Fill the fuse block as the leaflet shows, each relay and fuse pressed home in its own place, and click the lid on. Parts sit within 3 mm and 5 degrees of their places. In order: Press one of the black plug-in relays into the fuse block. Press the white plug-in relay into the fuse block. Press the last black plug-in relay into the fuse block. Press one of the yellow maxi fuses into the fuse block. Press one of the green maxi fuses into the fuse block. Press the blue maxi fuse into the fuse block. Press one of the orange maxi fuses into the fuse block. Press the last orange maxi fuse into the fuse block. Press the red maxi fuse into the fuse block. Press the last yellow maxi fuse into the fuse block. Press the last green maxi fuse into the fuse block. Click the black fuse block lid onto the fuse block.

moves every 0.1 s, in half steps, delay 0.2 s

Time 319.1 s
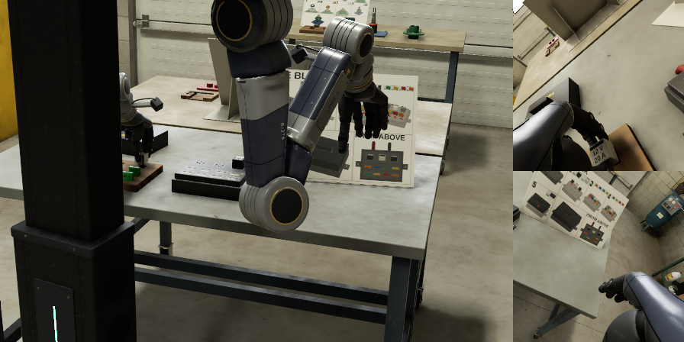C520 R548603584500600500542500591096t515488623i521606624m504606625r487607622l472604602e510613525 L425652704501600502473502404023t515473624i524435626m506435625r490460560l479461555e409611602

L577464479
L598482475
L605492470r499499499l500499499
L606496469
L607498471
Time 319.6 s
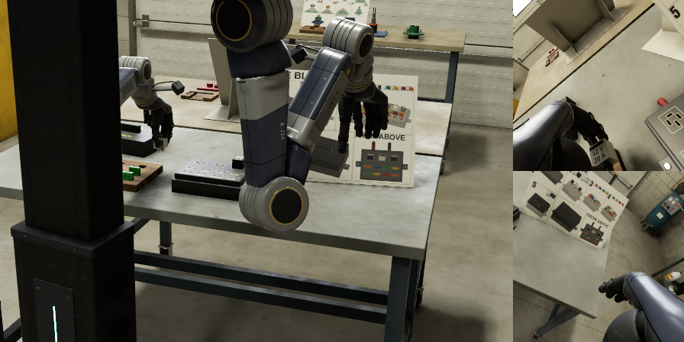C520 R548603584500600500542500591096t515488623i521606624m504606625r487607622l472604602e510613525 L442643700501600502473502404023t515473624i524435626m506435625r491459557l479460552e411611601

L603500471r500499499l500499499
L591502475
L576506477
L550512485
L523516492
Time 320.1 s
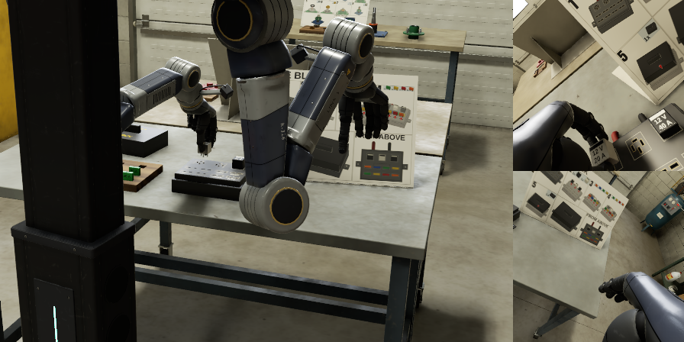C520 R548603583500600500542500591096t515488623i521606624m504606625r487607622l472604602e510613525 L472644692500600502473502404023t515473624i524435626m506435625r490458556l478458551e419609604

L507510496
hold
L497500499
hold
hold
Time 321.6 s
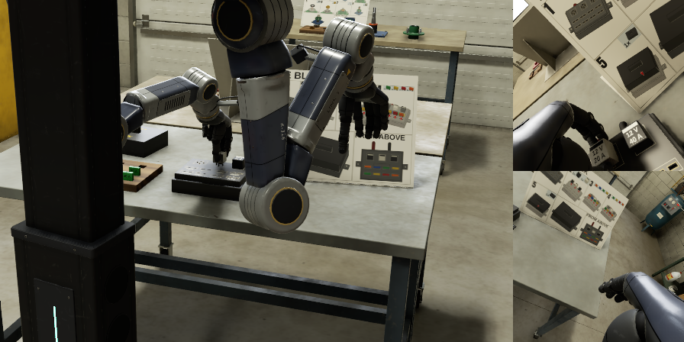C520 R548603583500600500542500591096t515488623i521606624m504606625r487607622l472604602e509613525 L478649691500600503474503403023t515473624i524435625m506435625r490458556l478458551e420609604

L497506499
hold
L496506498t503477492i498512496m500511496
L496514498t505463484i497519493m499518492r500500501l501501501
L496524498t506457479i497523491m499521490
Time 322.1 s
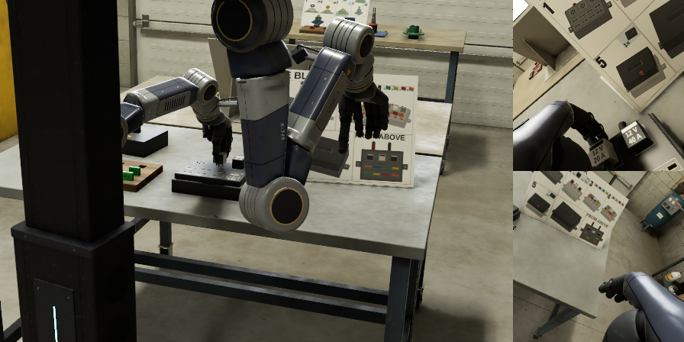C520 R548603583500600500542500591096t515488623i521606624m504606625r487607622l472604602e510613525 L478649691500600503474503403023t515473624i524436625m506435625r490458556l478458551e420609604

L496530498498498501500r500499500
L496534498l500500499
L496534498496500500500t505460481i495521492m498520491
Lt505463483i495519493m497518492
L496522498497500502500t504465485i496518493m497517493
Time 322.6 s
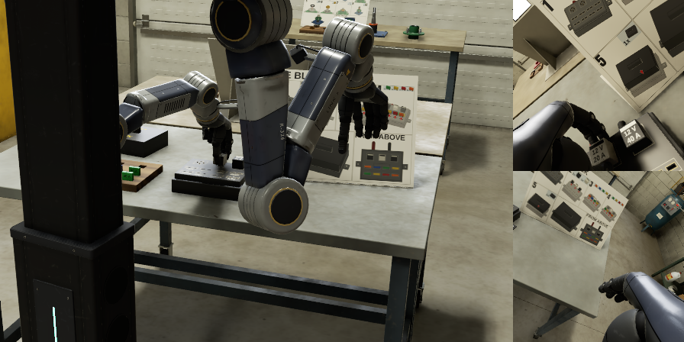C520 R547602583500600501542499591096t515488623i521606624m504606625r487607622l472604602e509613525 L478650691501600504475504403021t515472624i525437625m508436625r490457556l478459551e421609604

L496510498499500503500t504467486i497517494m498516493
L496498498t504467487
L496496498m499515493
L496496498t504468487i498516494
hold
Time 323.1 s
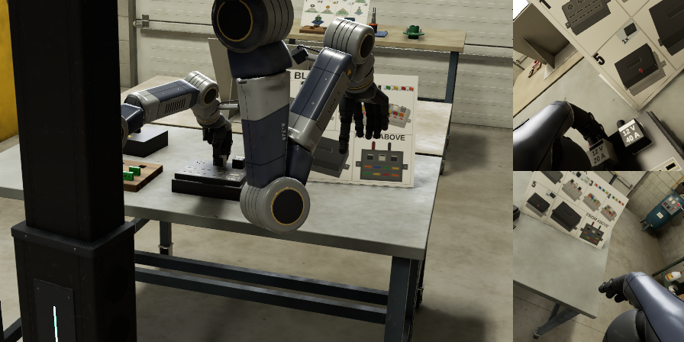C520 R548603584500600500543500591096t515488623i521606624m504606625r487607622l472604602e510613525 L478651691500600503475503403022t514473624i524436625m507436625r490457556l478459551e420609604

hold
L497498499t502483495i498509497m500508497
L497502499t499500500i499500500m500501500
Lt500501500i500498500m500499500
Lt500502500i500497500m500497500
Lt500503500i500497500m500496500
Lt500503500i500496500m500496500r500501502l500501501
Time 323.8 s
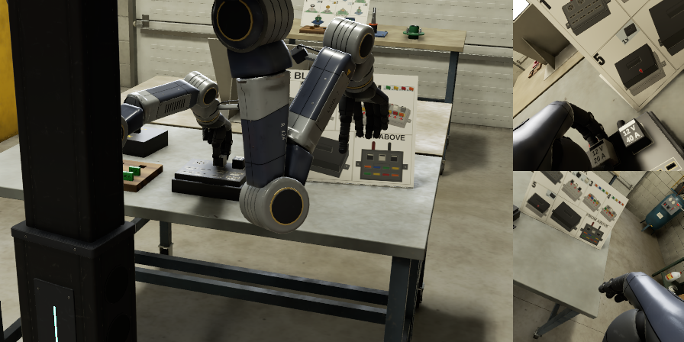C520 R548603583500600500542500591096t515488623i521606624m504606625r487607622l472604602e509613525 L478651691500600503475503403026t515475624i524434625m506434625r490457556l478459551e420609604

Lt500502500r500502505l501502505
Lt501500500r500501504l500501504
L498488497r500503504l500501503
L498470497r500502504l500500502
L485458503t500503500i500496500m500496500
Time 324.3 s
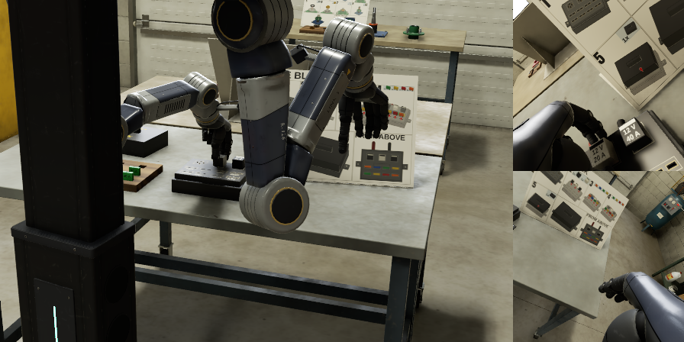C520 R548603583500600500542500591096t515488623i521606624m504606625r487607622l472604602e510613525 L477651691500600503475503403033t515478624i524430625m507430625r490458561l478460555e420609604

L465456508r500500502l501500502
L438466514r500500502
L412482522l500500502
L396496527r500499501l500500502
L391502527500502500500
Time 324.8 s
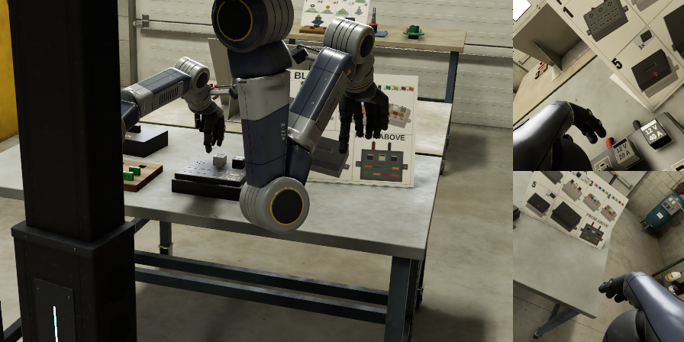C520 R548603583500600500542500591096t515488623i521606624m504606625r487607622l472604602e510613525 L468642693500600503475503403039t515480624i524426625m507426625r490460565l479461558e417610603

L391504527
L391502527
L391502527
L391502527499500498500
L391504527
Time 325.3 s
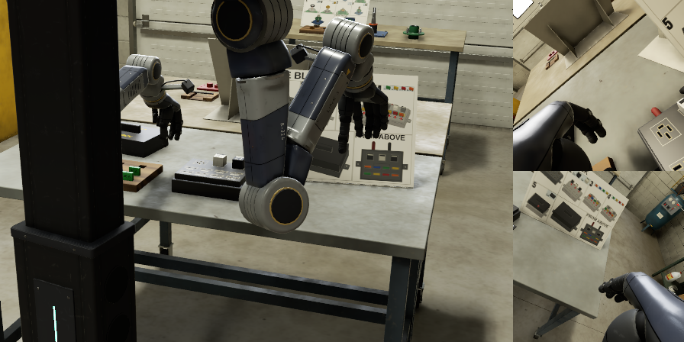C520 R548603583500600500542500591096t515488623i521606624m504606625r487607622l472604602e510613525 L438642701500600503474503404040t515480624i524426625m507426625r490460566l479461559e411611602

L391504527
L393506526
L393508526499502503500
L404518521
L424530518500500500500
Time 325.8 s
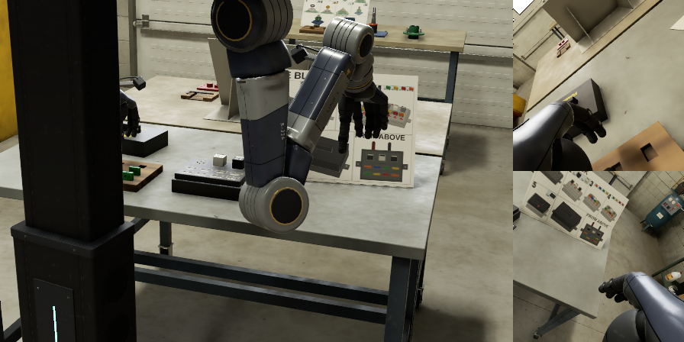C520 R548603584500600500542500591096t515488623i521606624m504606625r487607622l472604602e510613525 L409644709501600502474502404040t515480624i524426625m507426625r490460566l479461559e406609609

L448534512
L474530505
L493522500
hold
hold
